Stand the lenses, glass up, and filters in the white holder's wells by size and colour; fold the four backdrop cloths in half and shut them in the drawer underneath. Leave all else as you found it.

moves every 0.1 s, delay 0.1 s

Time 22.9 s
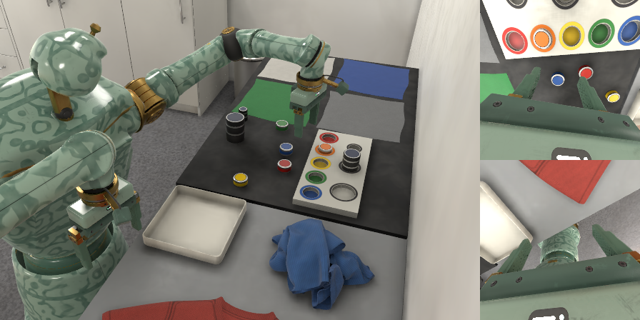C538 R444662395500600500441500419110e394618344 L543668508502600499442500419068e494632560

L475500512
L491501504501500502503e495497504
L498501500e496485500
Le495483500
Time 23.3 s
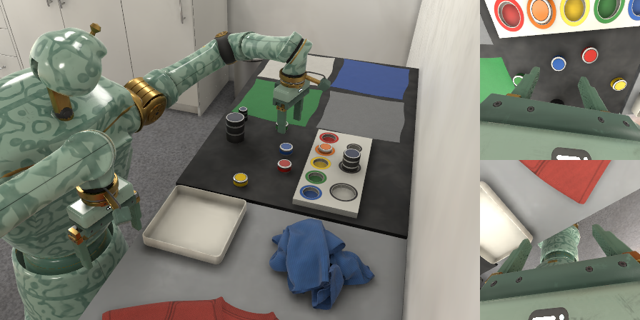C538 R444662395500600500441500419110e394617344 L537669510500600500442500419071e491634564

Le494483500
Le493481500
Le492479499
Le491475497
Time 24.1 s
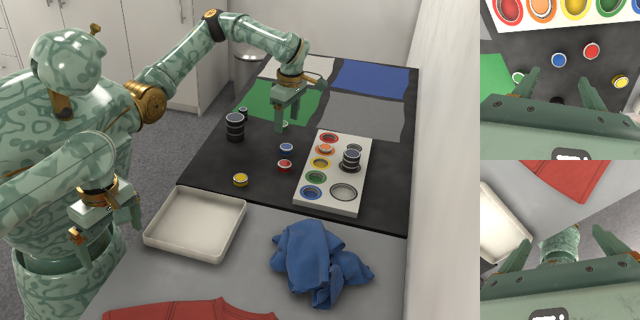C538 R444662395500600500441500419110e394617344 L533669513500600500442500419071e484619564

L459499521
L458499521
L458499521500500501504
L459500521
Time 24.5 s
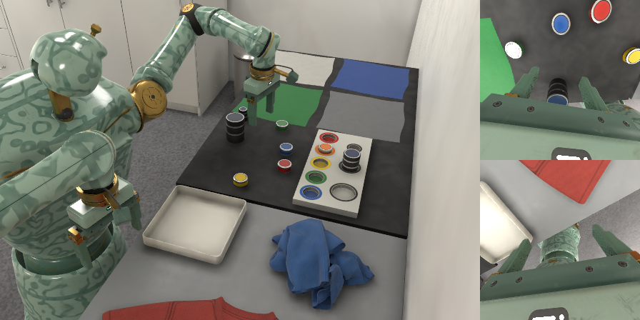C538 R444662395500600500441500419110e394618344 L515669521501600500442500419078e468618573

L461502520e457499512
L469509516
L480519510
L489525505501501501500
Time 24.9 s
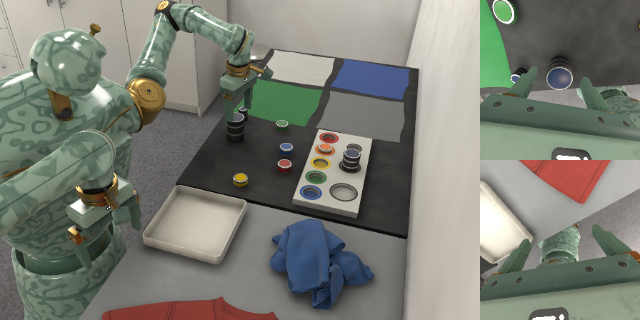C538 R444662395500600500441500419110e394618344 L501672529501600499442500419078e449618579

L496525502
L499522500e505511504
L499516500e504510503
L499509500
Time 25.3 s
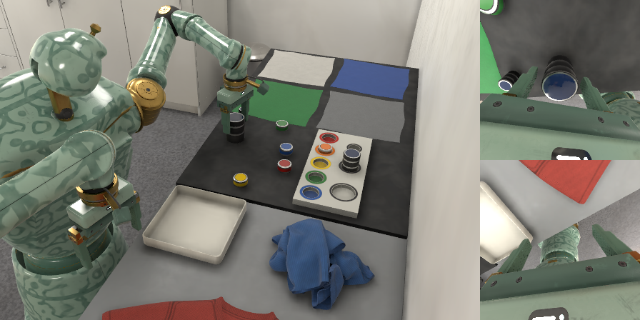C538 R444662395500600500441500419110e394618344 L499683530500600500441500419078e449623581

L499503500
hold
hold
L500499500500500500497
hold
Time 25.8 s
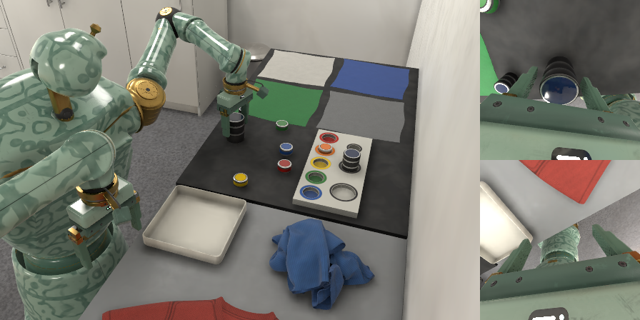C538 R444662395500600500441500419110e394618344 L499684530500600500441500419078e449624581

L500499501500500500497
L500499501500500500497
L499500500500500500497
L499500500500500500497
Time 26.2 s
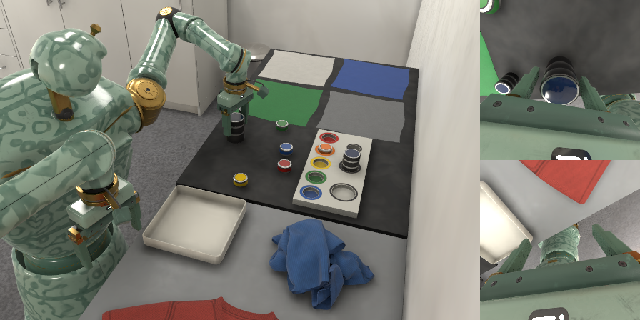C538 R444662395500600500441500419110e394618344 L499684530500600500441500419070e449623581

L500499500500500500497
L500499500500500500497
L499500500500500500497
L499500500500500499497
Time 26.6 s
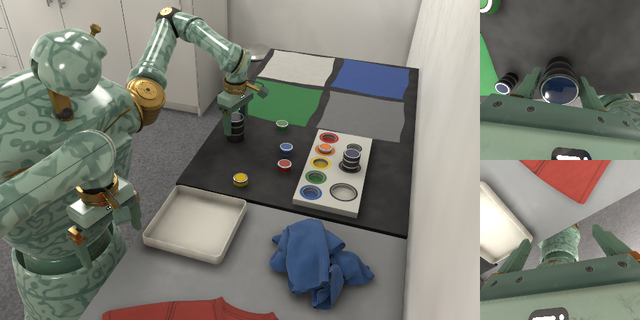C538 R444662395500600500441500419110e394618344 L499684530500600500441500419064e449623581

L500499500500500499497
L500499501500500500497
L500500501500500500497
L499500500500500500497
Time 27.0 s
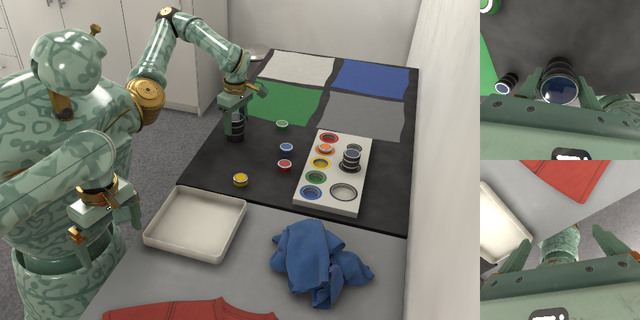C538 R444662395500600500441500419110e394618344 L499684530500600500441500419058e449623581

L499499500500500500497
L499499500500500500497
hold
L500499500500500500497
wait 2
L500491500
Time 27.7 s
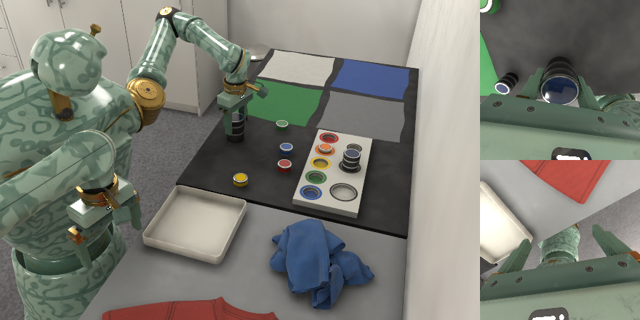C538 R444662395500600500441500419110e394618344 L499684530500600500441500419056e449623581

L500483500
L502476498
L506474494e508491495
L517481484e527495493
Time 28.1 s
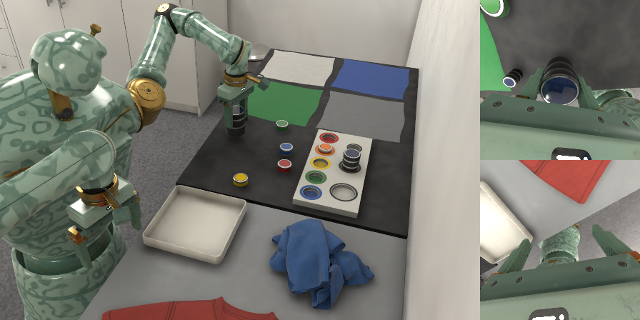C538 R444662395500600500441500419110e394617344 L500675528500600500441500419056e449619580

L527492474e544500489
L532498469e551505486
L533499469
L532499470
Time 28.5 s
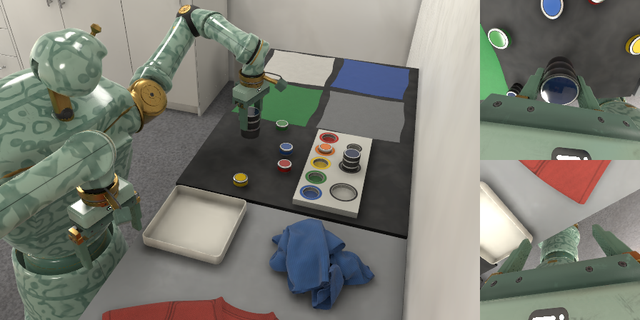C538 R444662395500600500441500419110e394617344 L514673516500600501441500419056e471621574

L531500470
L530500471
L530499473499499499500e525485472
L530498472
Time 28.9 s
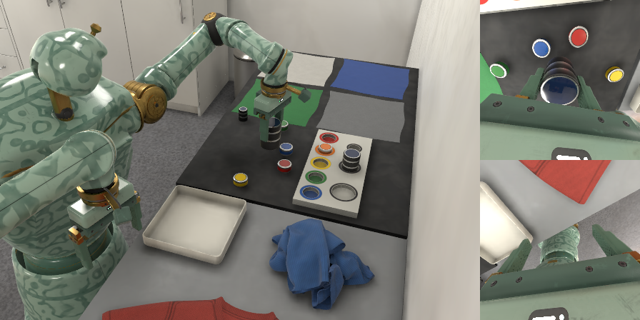C538 R444662395500600500441500419110e394617344 L527673503499600501442500419056e486619562

L532498470
L534499469
L534499468
L534498468
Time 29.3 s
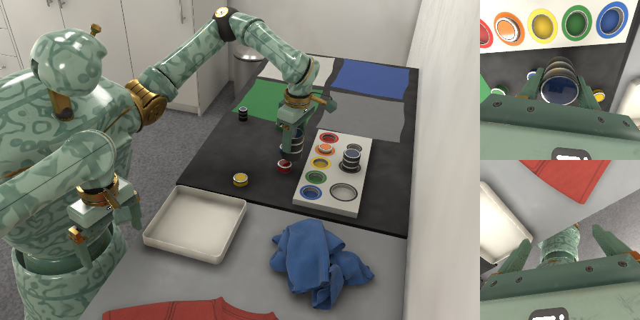C538 R444662395500600500441500419110e394617344 L540673492499600500442500419056e493612549

L534498467e521497456
L534498468e522508459
L535498468e522517461
L533498469e522521459
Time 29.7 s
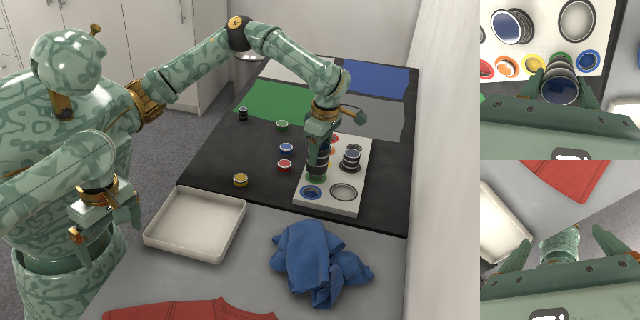C538 R444662395500600500441500419110e394617344 L557673475499600500442499419056e505613526

L531498471e517520458
L525501477e514520463
Re501501500 L518505483e509518472
L511509490e506514484
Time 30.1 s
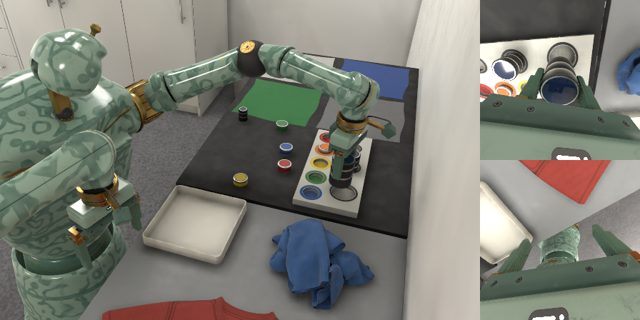C538 R444662395500600500441500419110e394618344 L568675465499600500442499419056e511622510

L504509496e504509495
L500507500e502506503
L500503501
hold
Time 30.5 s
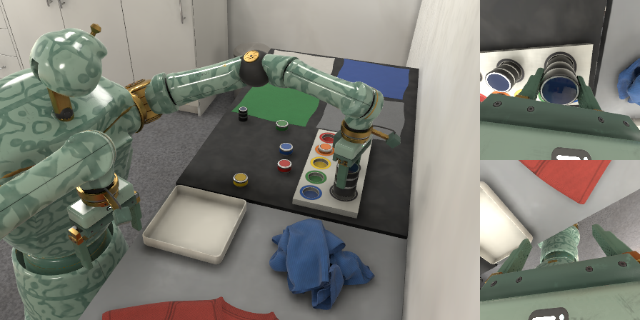C538 R444662395500600500441500419110e394618344 L569679464500600500442499419056e513626509

hold
L499499500
L499501499
L499501500e503506500
L499500500e502507502
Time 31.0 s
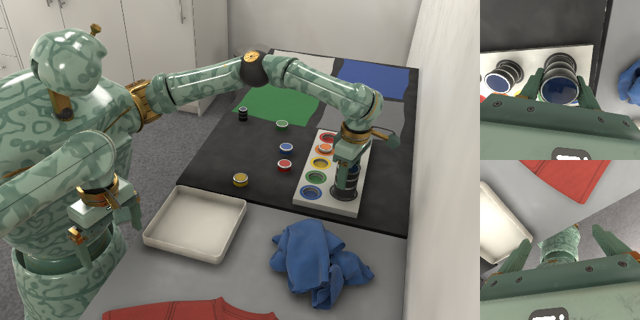C538 R444662395500600500441500419110e394618344 L569679463500600500441500419056e513627509

L500501501
L499503500
L499504500
L499505501
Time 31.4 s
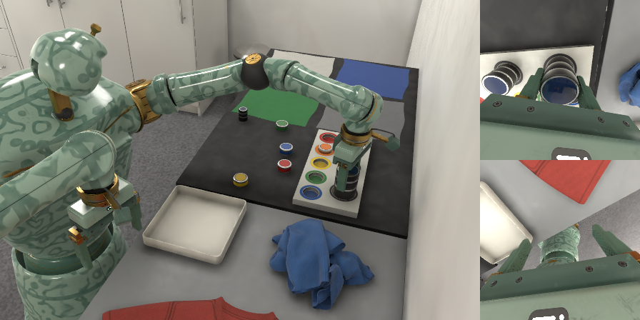C538 R444662395500600500441500419110e394618344 L569681463500600499442499419056e513628510

L499503501
L499500500
hold
hold
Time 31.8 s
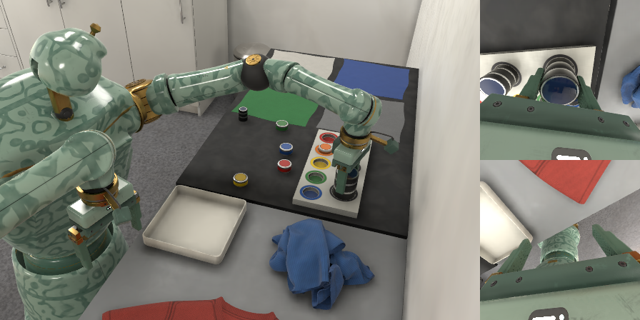C538 R444662395500600500441500419110e394618344 L569682464500600500442500419056e513629510

L500500500500500500514
hold
hold
hold
L499499501
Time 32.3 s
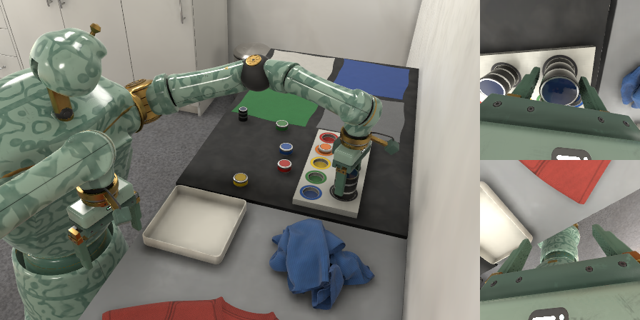C538 R444662395500600500441500419110e394618344 L569683463500600500442500419070e514629510

hold
hold
hold
L499491500
L499483500
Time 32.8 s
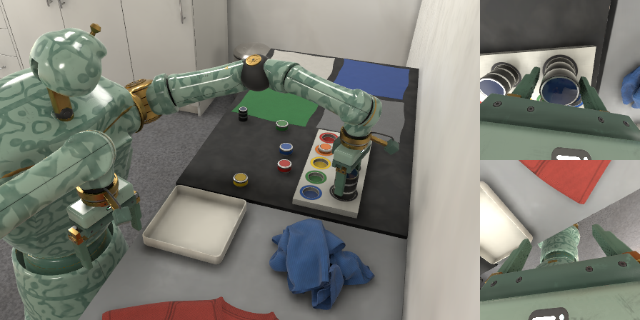C538 R444662395500600500441500419110e394618344 L569683464500600500442500419070e514629510

L499474501e498495498
L497470504e498494501
L491474512
L484481521
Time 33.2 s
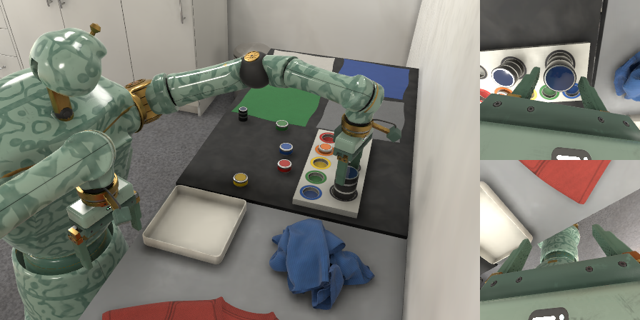C538 R444662395500600500441500419110e394618344 L568671465500600499442500419070e512625512

L478490529
L475497535
L473500537
L473500538500500501497e487507546
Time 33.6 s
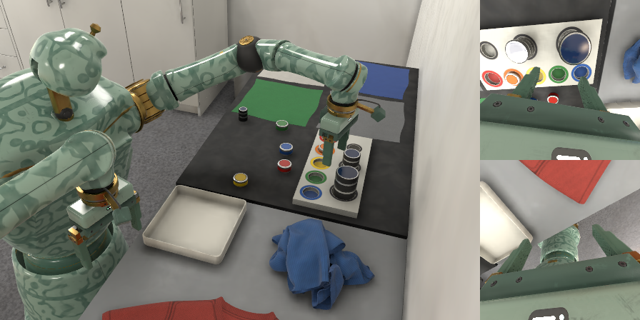C538 R444662395500600500441500419110e394618344 L560667476501600499442500419070e509623527

L473500538e486512543
L473500538e484512540
L473500538e482516539
L473499538
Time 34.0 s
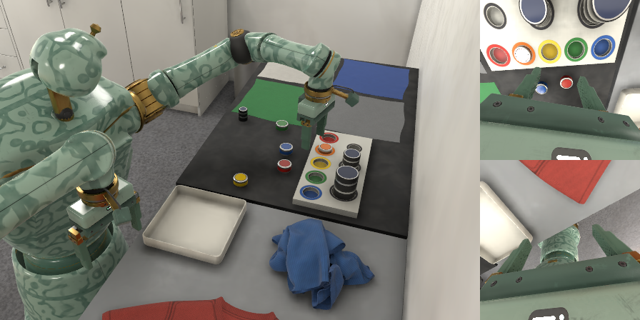C538 R444662395500600500441500419110e394618344 L549668492501600499442500419067e502627547

L473500538
L475501535501500501497
L484501521
L494500507e495499504
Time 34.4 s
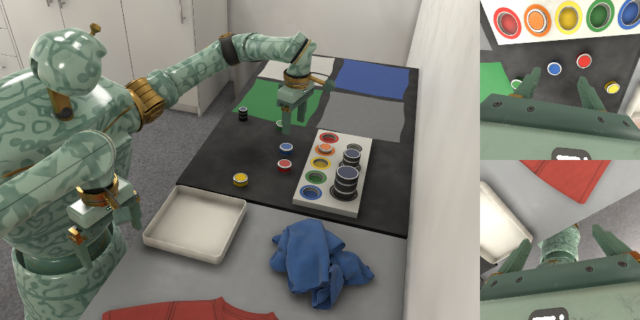C538 R444662395500600500441500419110e394618344 L538667508501600499442500419064e494636562

Le497489500
Le496486500
L499500500e496486500
Le496487500
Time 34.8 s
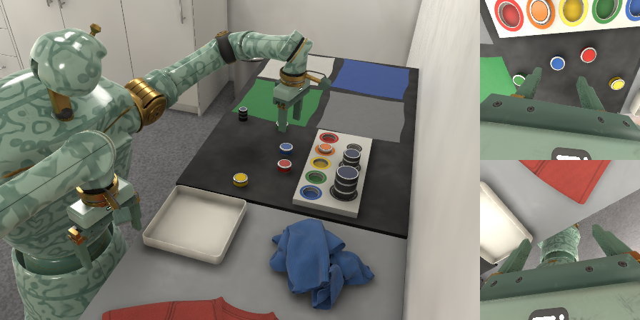C538 R444662395500600500441500419110e394618344 L537668510500600500442500419064e491632563

Le495483499
Le493480499
Le492479499
Le492477497
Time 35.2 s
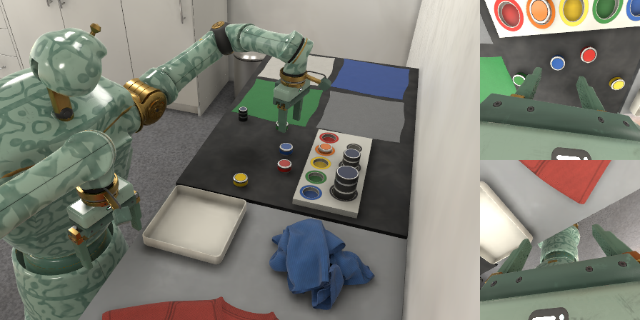C538 R444662395500600500441500419110e394618344 L537668510500600500442500419064e488624563

L496499505e489482501
L487498520e482501515
L478498532500501500497e474510525
L474499537e466505526
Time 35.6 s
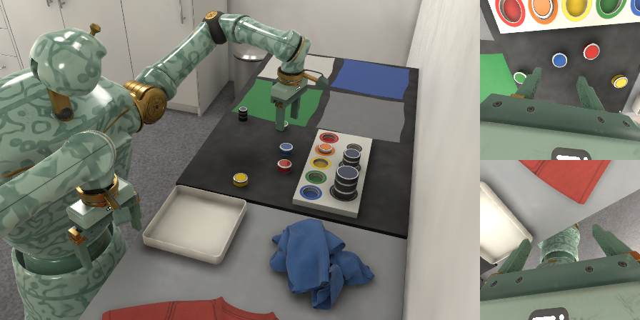C538 R444662395500600500441500419110e394618344 L533668516501600500442500419064e480623569

L473499537e461498523
L473500537e459495519
L473500538e458494516
L473499539e457495513
